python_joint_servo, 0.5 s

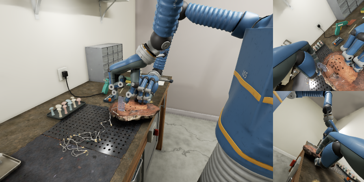R joints 110 7 1 98 -93 79 11, 574 -34 51, 6 71 -70, 6 70 71, 22, tips 27 52 197, 37 99 199, 7 100 200, -22 96 193. L joints 139 4 29 121 60 42 -62, 649 121 139, 10 18 -98, -99 8 -9, 13, tips 27 -49 198, 28 -102 199, 11 -72 101, -19 -69 90. Torso joints 336. Camera 370 699 439, 31 -87 -39, -94 -33 0
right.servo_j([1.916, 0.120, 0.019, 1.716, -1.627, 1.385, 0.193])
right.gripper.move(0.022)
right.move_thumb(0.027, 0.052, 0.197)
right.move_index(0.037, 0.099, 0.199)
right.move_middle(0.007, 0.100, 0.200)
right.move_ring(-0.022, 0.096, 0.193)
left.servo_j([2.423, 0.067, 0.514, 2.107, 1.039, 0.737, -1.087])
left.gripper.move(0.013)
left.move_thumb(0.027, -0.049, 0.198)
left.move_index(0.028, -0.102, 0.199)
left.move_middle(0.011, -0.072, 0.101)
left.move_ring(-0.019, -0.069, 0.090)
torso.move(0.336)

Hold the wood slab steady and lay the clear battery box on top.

right.servo_j([1.916, 0.120, 0.018, 1.717, -1.626, 1.382, 0.195])
right.gripper.move(0.006)
right.move_thumb(0.027, 0.055, 0.197)
right.move_index(0.037, 0.098, 0.199)
right.move_middle(0.007, 0.097, 0.198)
left.servo_j([2.376, 0.046, 0.511, 2.110, 1.009, 0.795, -1.009])
left.gripper.move(0.000)
left.move_thumb(0.028, -0.057, 0.196)
left.move_index(0.029, -0.094, 0.197)
left.move_ring(-0.018, -0.068, 0.090)
